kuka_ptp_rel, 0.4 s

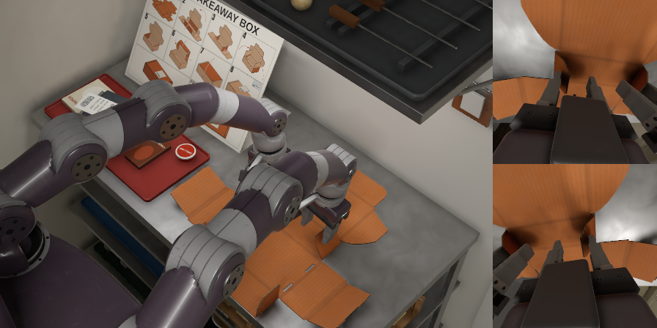R joints -10 67 15 46 8 51 6, 595 -67 52, 0 11 -99, -1 -99 -11, 50. L joints -11 69 10 50 8 49 5, 596 63 51, 0 -11 -99, -1 -99 11, 50. Torso joints 803. Base. Camera -163 -623 1311, 46 47 -75, 71 -70 0

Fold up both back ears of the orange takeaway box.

R: PTP_REL {A1 2.00, A2 2.72, A3 1.18, A4 -1.71, A5 12.74, A6 -1.66, A7 -10.71}
R: GRIP(50.0)
L: PTP_REL {A1 1.99, A2 3.11, A3 0.79, A4 -2.23, A5 12.57, A6 -0.82, A7 -10.60}
L: GRIP(49.9)
